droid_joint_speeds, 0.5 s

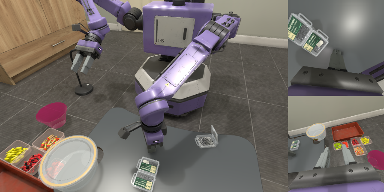R joints 170 58 12 136 36 54 74, 528 -284 459, 82 -4 -57, -5 -100 0, 40. L joints 102 -10 23 34 2 -83 171, 656 68 282, 0 0 -100, -83 -56 0, 1. Torso joints 129. Camera 948 166 775, -71 -29 -64, -36 93 -2

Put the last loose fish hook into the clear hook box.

[0.01, 0.00, -0.01, 0.01, 0.00, 0.00, 0.00, 0.58, 0.28, 0.01, -0.01, 0.30, -0.01, -0.09, -0.05, 0.97, 0.000]
